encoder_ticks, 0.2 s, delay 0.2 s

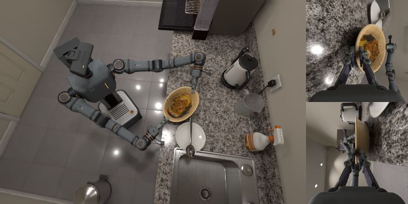R joints 74 -23 23 80 -77 9, 613 249 64, -14 99 -3, 0 -3 -100, 8. L joints 66 58 45 81 -108 2, 560 542 62, 54 -60 -59, 9 -66 75, 11. Torso joints 489. Camera 777 68 987, -32 19 -93, 60 80 -5
2892,1784,2311,2958,1174,2150,8,2798,2703,2565,2974,821,2075,11,489

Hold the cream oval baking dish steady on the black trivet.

2894,1786,2305,2960,1172,2146,0,2815,2695,2549,2952,812,2064,34,489
